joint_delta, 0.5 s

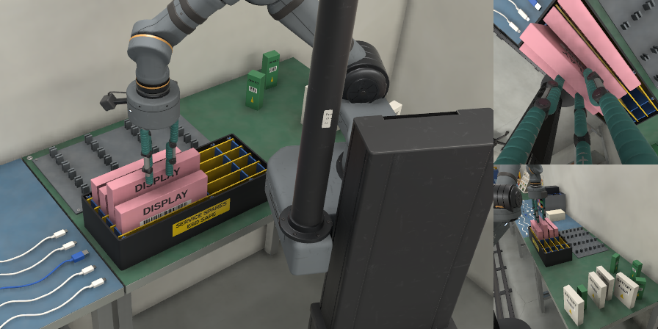R joints -3 -81 37 99 -14 52 134, 255 391 171, 0 -1 -100, 90 44 -1, 38. Torso joints 827. Base. Camera -936 491 1187, 75 -18 -64, -19 -98 6

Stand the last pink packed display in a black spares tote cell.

R509490531507513454514489 B500500500
